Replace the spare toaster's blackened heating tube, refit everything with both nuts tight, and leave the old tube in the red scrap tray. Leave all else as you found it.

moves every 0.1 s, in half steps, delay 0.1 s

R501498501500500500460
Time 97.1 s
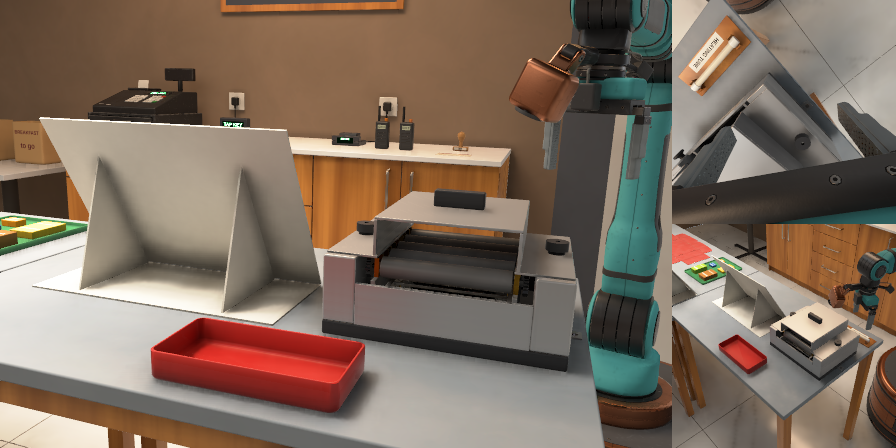C513 R590529464500600500566500425110

R494498492500510500460
R480498477500524500460
R461504456500544500462
R446514439500560500500
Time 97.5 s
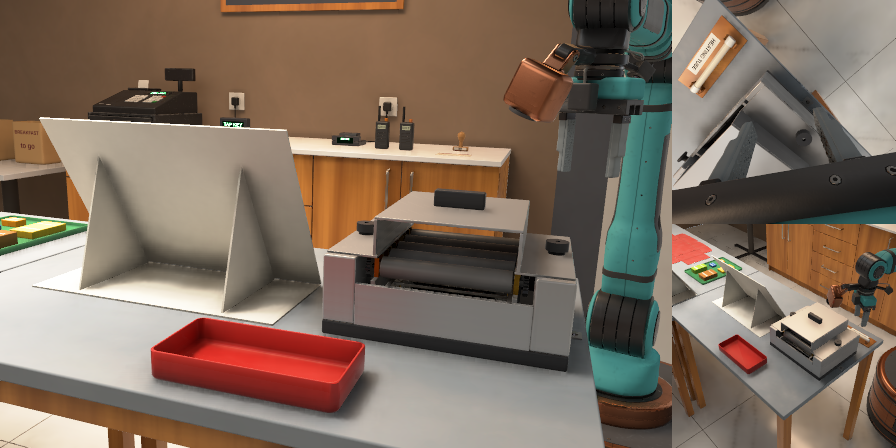C513 R588529462500600500560500420051

R439528429500572500500
R437536427500574500500
R452540444499558502500
R470546467499536502500
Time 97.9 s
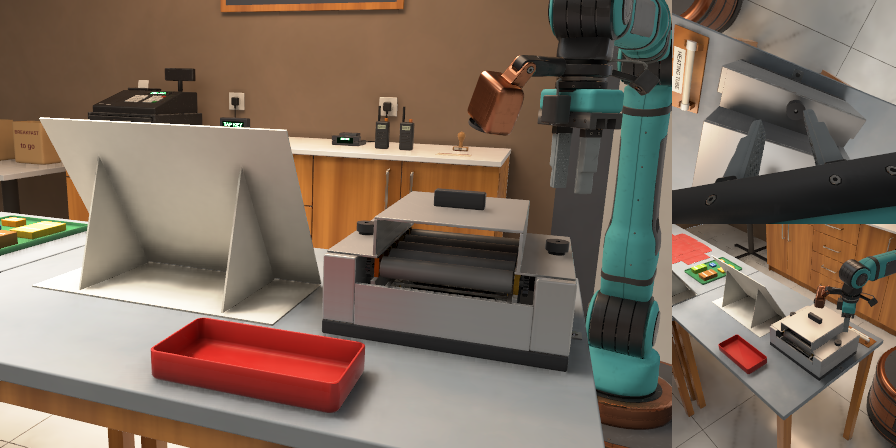C513 R579533450500600500526500403042

R488536488
hold
hold
hold
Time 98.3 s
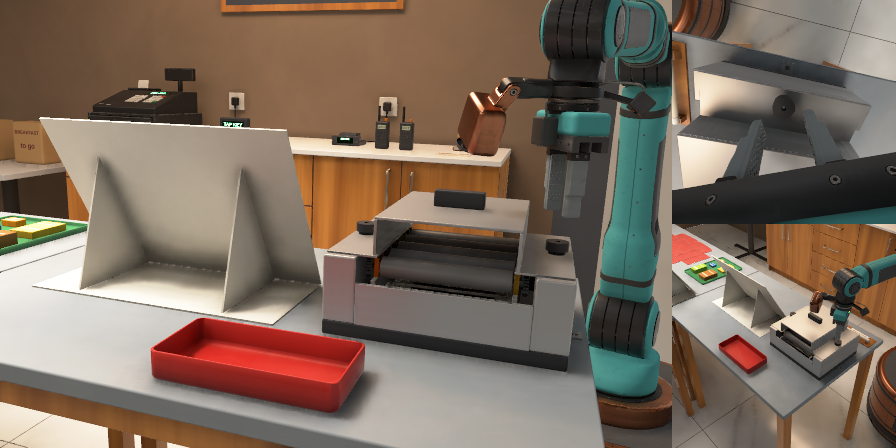C513 R575540446500600500510500401042

hold
hold
R502498504
R502496504
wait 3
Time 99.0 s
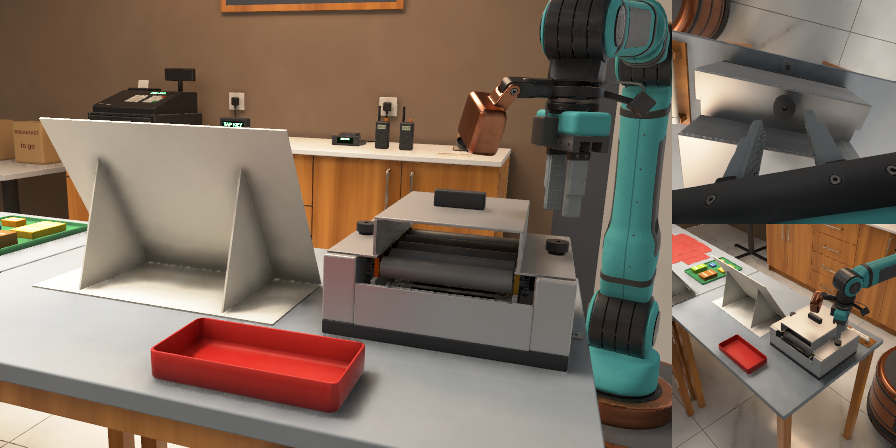C513 R575540446500600500511500401042

R500516502
R500536502
R500552502500502500500
R500554502
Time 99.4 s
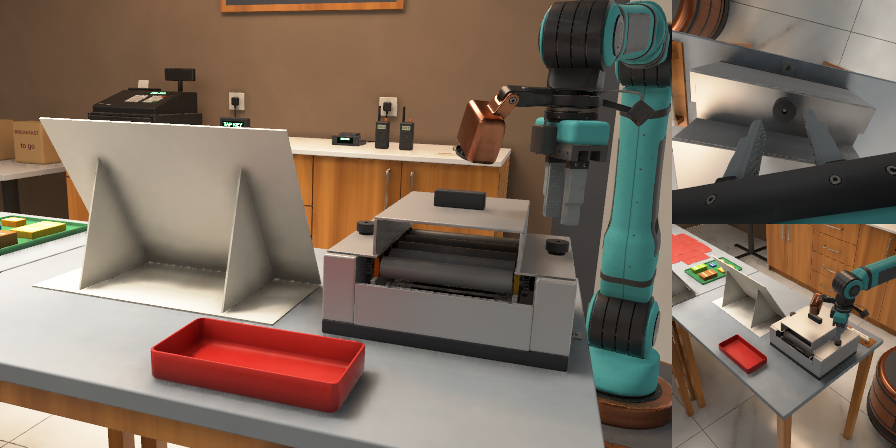C513 R575543446500600500511500401042

R502544504
R502534504
R502518502
hold
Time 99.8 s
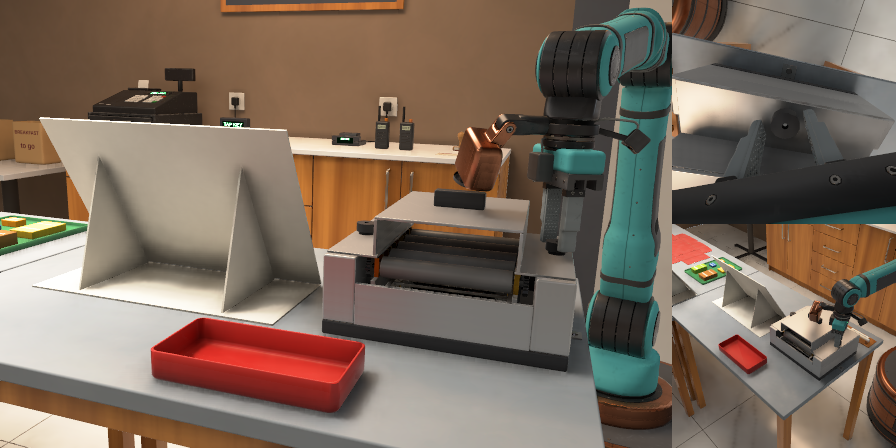C513 R575552446500600500510500400042

hold
R500498502500500500460
R500498504500500500460
R500498502500500500460
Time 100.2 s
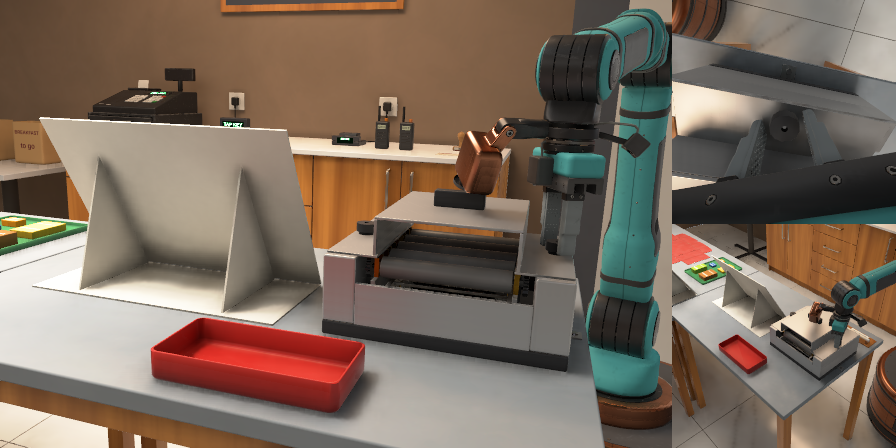C513 R575553446500600500510500400030

hold
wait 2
R500496504500458500500
R500496504500416500500
R499496504500382500500
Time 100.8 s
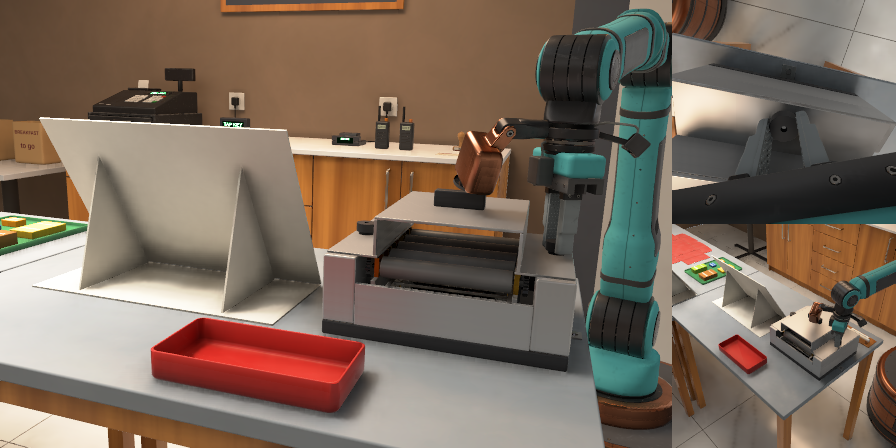C513 R575553446500600500514500401027

R501496504500378500500
R500496504500378500500
R500496503498378499500
R501496504499376498500
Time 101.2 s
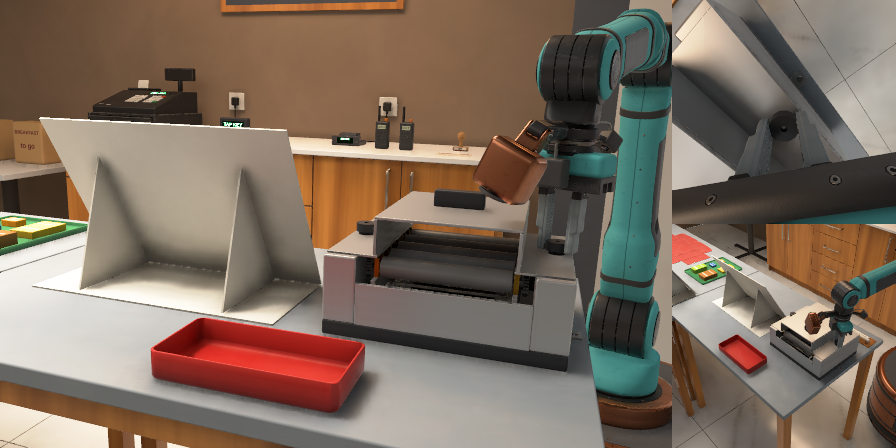C513 R575553446499600500577501436027

R500496504500376500500
R499496504500378500500
R500496504502378498500
R500496504502378498500
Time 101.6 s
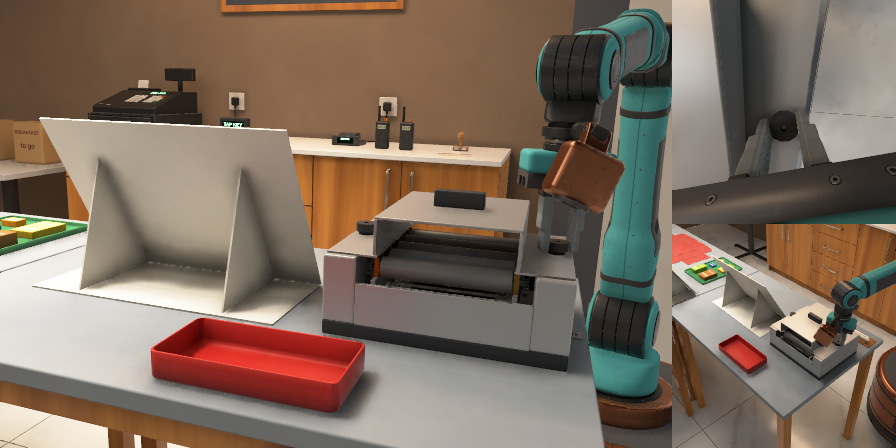C513 R575553446499600500600501506027

R499496504500376498500
R500496504501378498500
R499496504503378500500
R498496504503378500500
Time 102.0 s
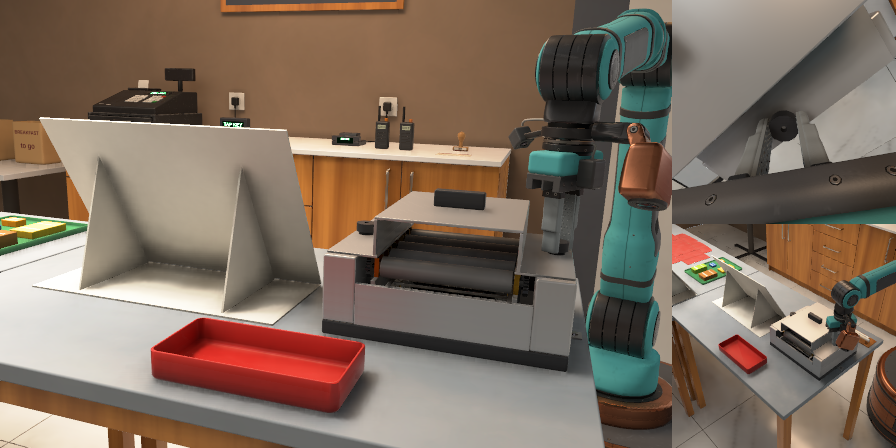C513 R575553446500600499568501573027

R500496504502378499500
R500496504502378499500
R499496504502378502500
R500496504502376502500
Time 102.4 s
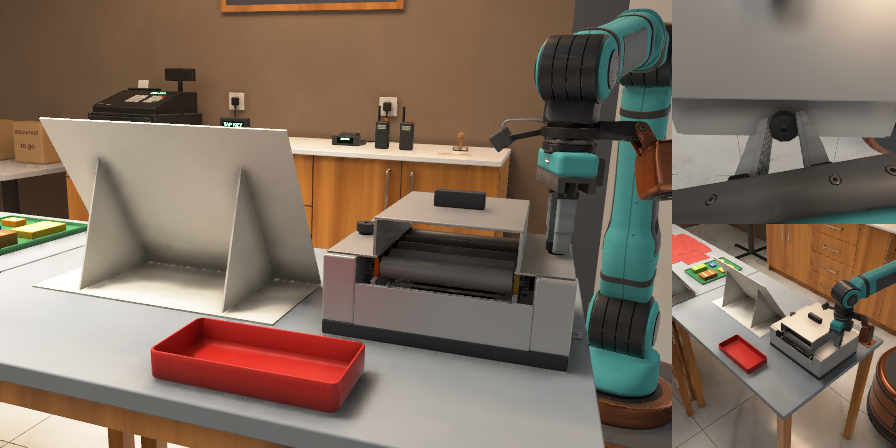C513 R575553446500600499500501600027

R499496504502384502500
R499496504502420501500
R500496504502460501512
hold
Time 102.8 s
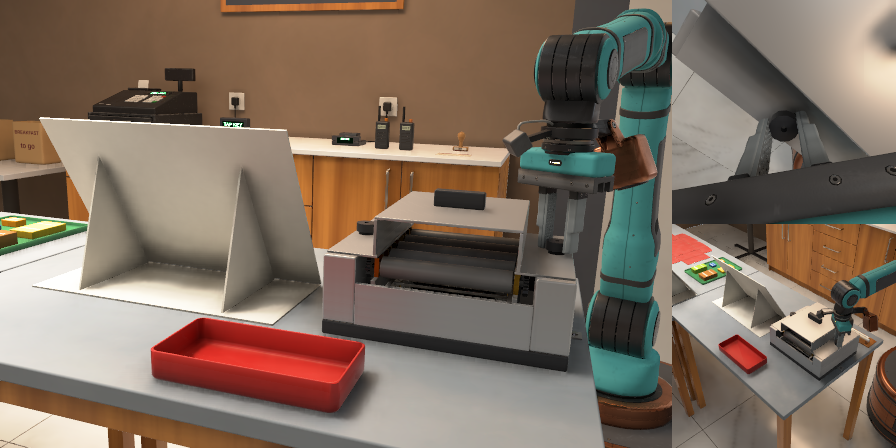C513 R575553446501600500440501580027

R500498503
hold
hold
hold
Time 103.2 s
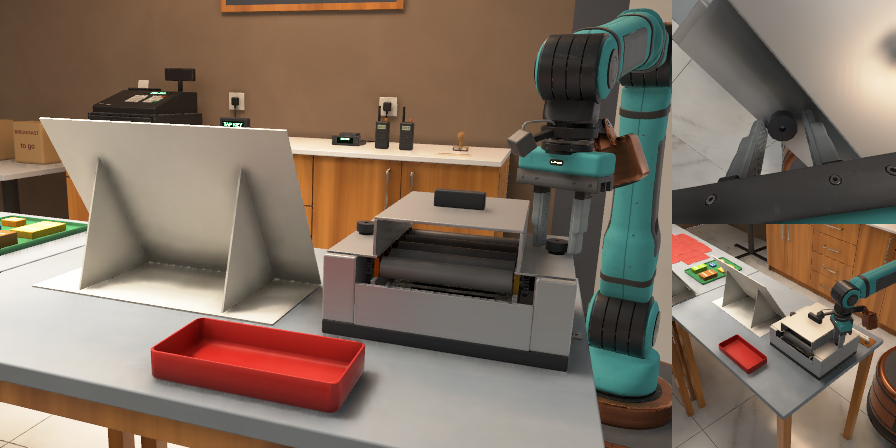C513 R575553446500600500432500573039

hold
R501496501499546501500
R501496501499594501500
R500496503500628500500
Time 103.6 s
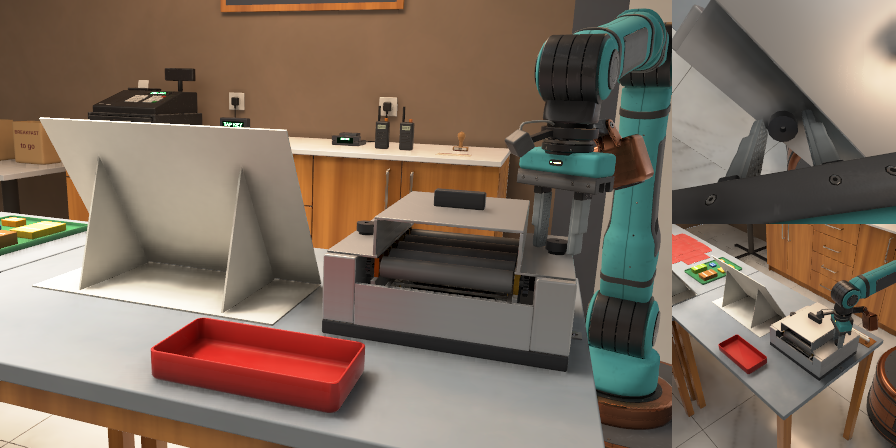C513 R575553446500600500443500582039

R501498503498634499500
R499498502498634499500
R502498502498634500500
R500498502500634500500
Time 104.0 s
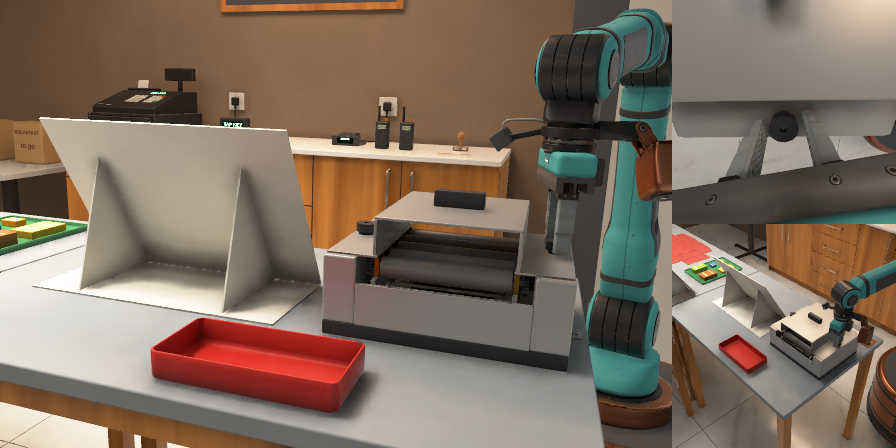C513 R575553446500600500522500598039

R501498502500634500500
R501498502500634500500
R503496503499634501500
R500496503499634502500
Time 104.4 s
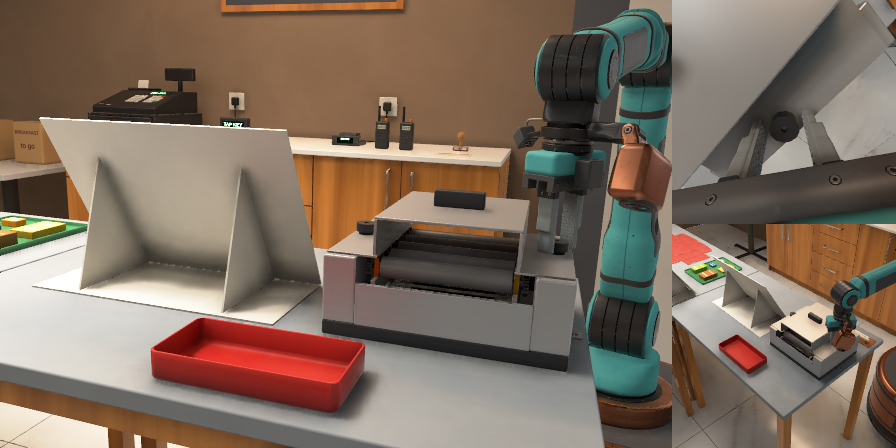C513 R575553446500600501587499549039

R501496503499634502500
R500498502500634500500
R500498502500634500500
R500498502500634500500
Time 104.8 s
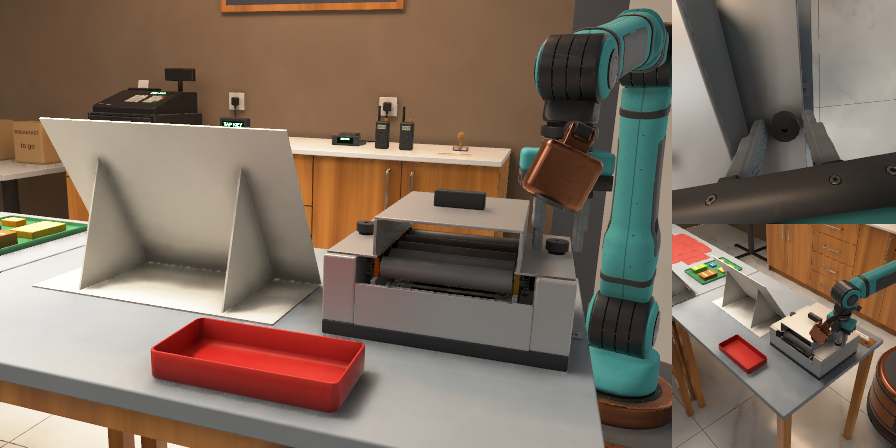C513 R575553446500600500595500468039

R501498502501634502500
R501498502501632502500
R501498501499632501500
R501496503499634502500
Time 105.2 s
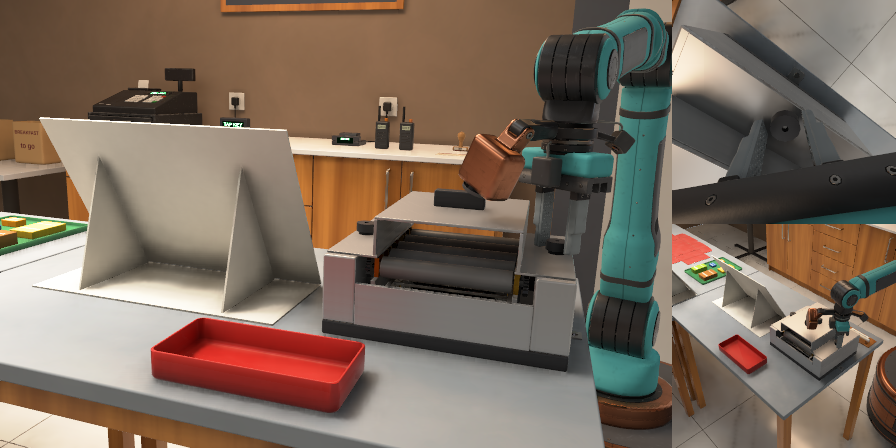C513 R575553446500600500541500409039

R501496503500634500500
R502498502500634500500
R500500500500634500500
R501498502500634500500
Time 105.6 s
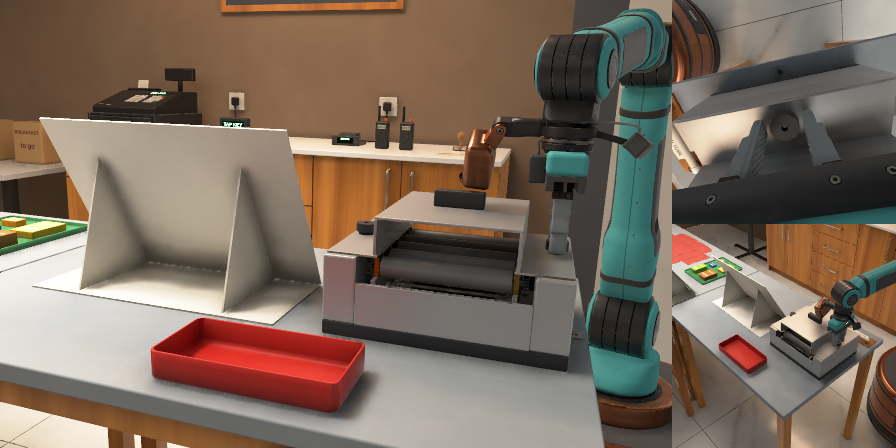C513 R575553446500600500460500409039

R501496502502634499500
R500498503501634499500
R500498503500626500500
R501498503500588500500
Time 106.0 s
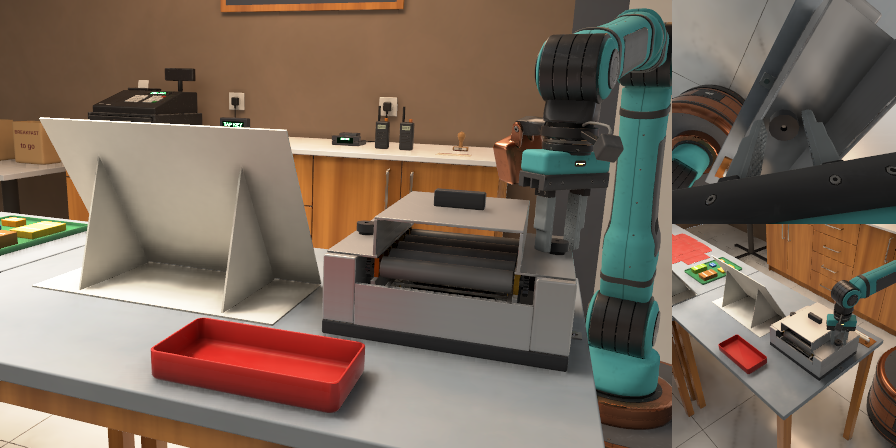C513 R575553446500600500405500469039

R502496502
hold
R500498502500500500461
hold
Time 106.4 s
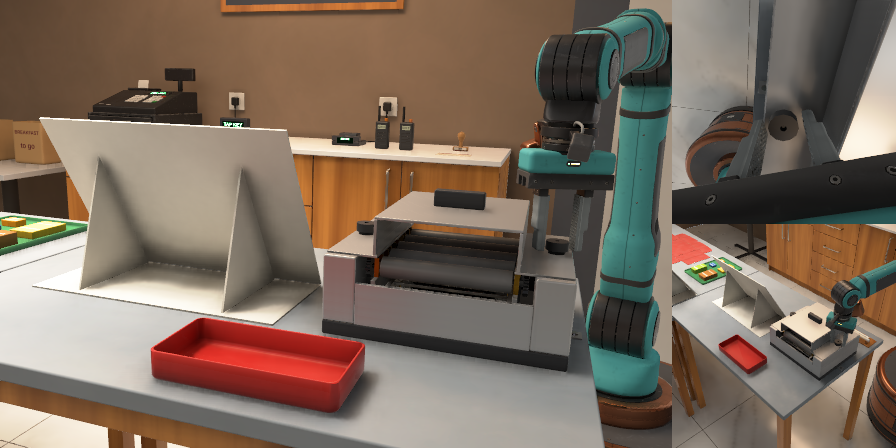C513 R575553446500600500400500497037

hold
hold
R500498502500492500500
R500498502500454500500
R500496502500408500500
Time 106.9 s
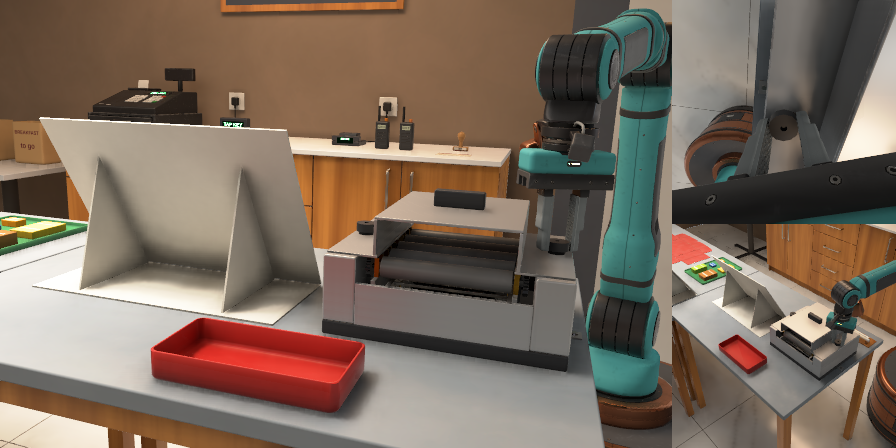C513 R575553446500600500400500494028

R500496502500376500500
R499498502500368500500
R501498503500366500500
R502496501500366500500
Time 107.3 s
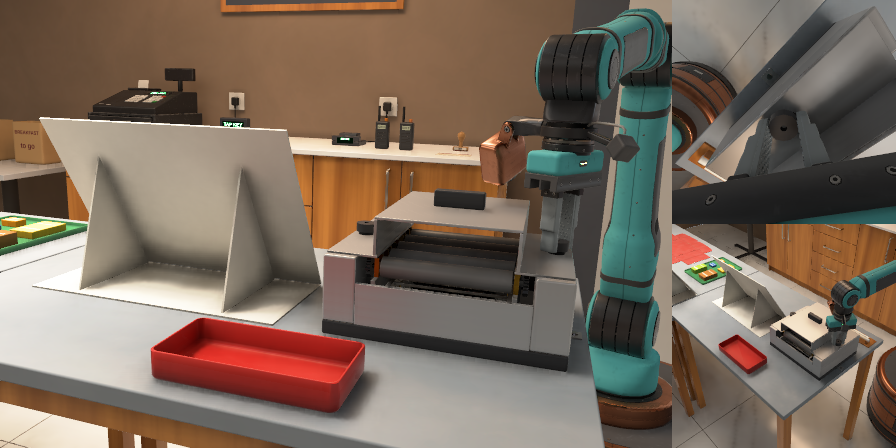C513 R575553446500600500430500429028

R501496502500366500500
R502496504500366500500
R501496504500366500500
R502498504500366500500
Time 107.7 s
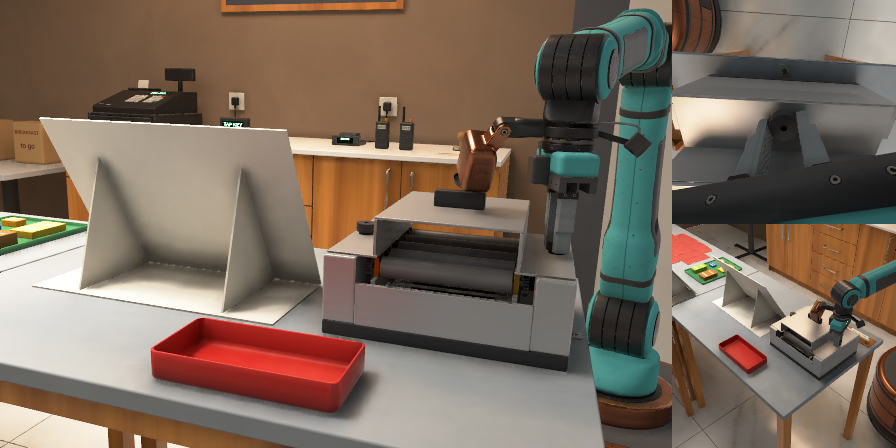C513 R575553446500600500506500400028

R501498504500366500500
R502496505500366500500
R501496506500366500500
R501496504500366500500
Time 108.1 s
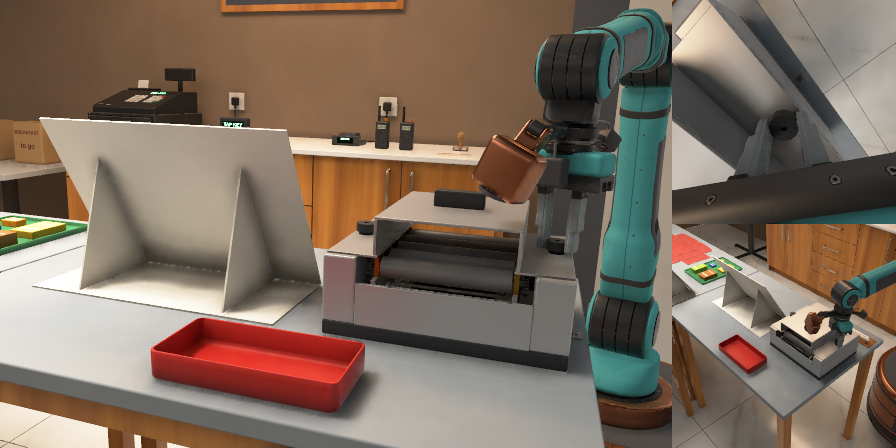C513 R575553446500600500578500437028

R501498504500366500500
R500498504500366500500
R501498506500366500500
R500498506500366500500
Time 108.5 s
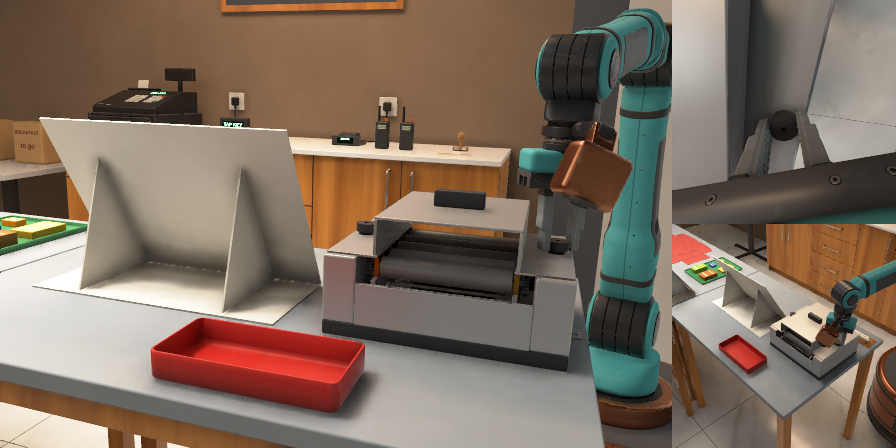C513 R575553446500600500599500515027

R500498506500366500500
R500498504502366501500
R499498504502366501500
R501498504501368502500
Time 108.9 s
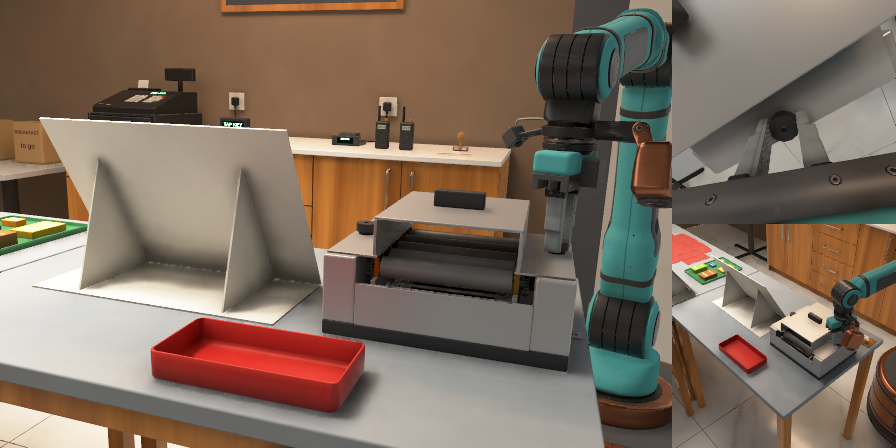C513 R575553446500600500555501584027

R500498504502368499500
R499498504502366499500
R500498504502366500500
R499498504502374500500
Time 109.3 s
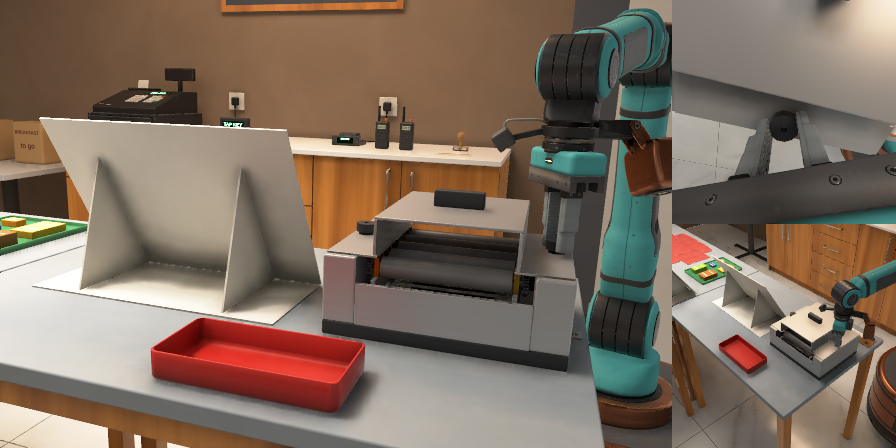C513 R575553446500600499475501597027

R500498504502412501500
R500498504502456501512
hold
hold
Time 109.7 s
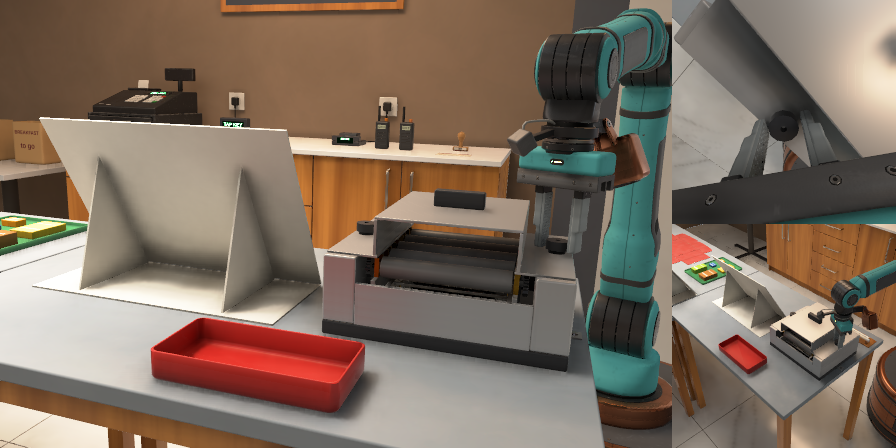C513 R575553446500600500432500574035

hold
hold
hold
R501496501500546500500
R501496501500592500500
